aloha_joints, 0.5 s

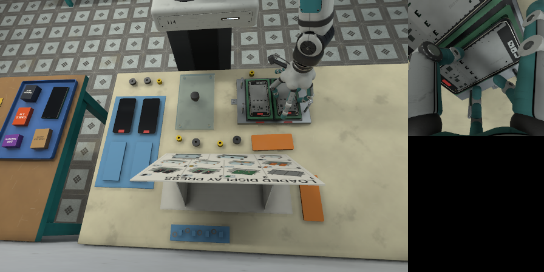R joints -55 37 123 0 20 -35, 303 347 47, 0 0 -100, 0 100 0, 66, tips 0 -42 146, 100 -33 140, 22 34 146, -22 34 146, -90 -29 145. Torso joints 780. Base. Camera 759 119 739, -39 -10 -92, -3 99 -10
[-0.958, 0.647, 2.140, 0.004, 0.353, -0.618, 0.42, 0.000, -0.042, 0.146, 0.100, -0.033, 0.140, 0.022, 0.034, 0.146, -0.022, 0.034, 0.146, -0.090, -0.029, 0.145, 0.780, 0.000, 0.000, 0.000]

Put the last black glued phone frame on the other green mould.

[-0.960, 0.657, 2.137, 0.003, 0.346, -0.615, 0.40, 0.000, -0.041, 0.145, 0.106, -0.035, 0.135, 0.024, 0.034, 0.146, -0.024, 0.034, 0.146, -0.100, -0.032, 0.140, 0.780, 0.000, 0.000, 0.000]
